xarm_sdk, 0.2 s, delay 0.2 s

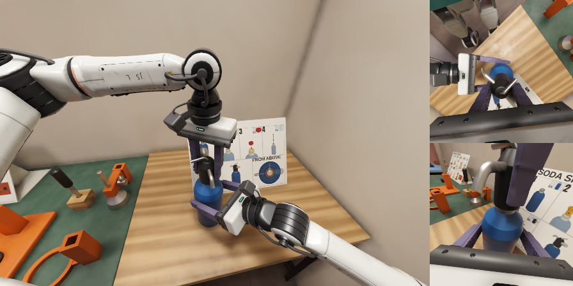R 417 133 128, 36 82 -44, 92 -40 0, 93. L 412 121 238, 0 0 -100, 12 99 0, 49. Base. Camera 154 24 542, 77 23 -60, 28 -96 0
right.set_servo_cartesian([416.5, 132.6, 127.8, -179.9, -64.0, 66.5])
right.set_gripper_position(617)
left.set_servo_cartesian([411.7, 120.9, 238.1, -180.0, 0.0, 173.3])
left.set_gripper_position(327)
base.move(0.0, 0.0, 0.0)

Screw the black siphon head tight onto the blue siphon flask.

right.set_servo_cartesian([416.3, 132.6, 125.3, -180.0, -63.7, 67.3])
right.set_gripper_position(553)
left.set_servo_cartesian([411.9, 121.1, 239.0, -180.0, 0.0, 165.3])
left.set_gripper_position(260)
